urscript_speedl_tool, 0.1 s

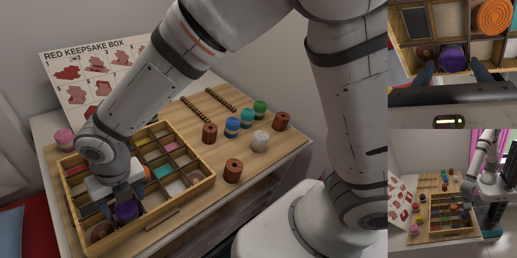R -143 490 255, 0 100 -1, 82 1 58, 72. Base. Camera 593, 3 68 73, 100 -5 0

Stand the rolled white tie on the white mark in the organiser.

speedl(in_tool([0.000, 0.119, -0.146, 0.00, 0.00, 0.00]), a=5)
rq_move(89)
set_base([0.000, 0.000, 0.00])
